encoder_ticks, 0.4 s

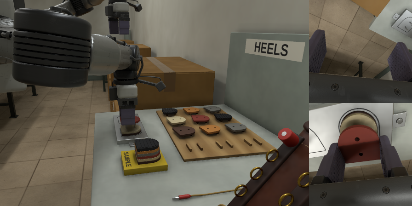R joints 98 83 -108 137 83 -83 72, 330 -362 842, 0 -1 -100, -31 -95 1, 52. L joints 113 11 -86 93 113 -97 84, 447 -41 1083, 0 0 -100, 0 -100 0, 94. Torso joints 203. Base. Camera 63 -974 1091, 49 82 -30, 86 -51 0
3161,2994,819,3602,2995,1107,2867,52,3329,2175,1066,3106,3331,949,3002,94,203,0,0,2048

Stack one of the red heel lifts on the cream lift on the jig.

3146,2990,812,3598,2978,1122,2869,42,3329,2175,1066,3106,3331,949,3002,94,203,0,0,2048
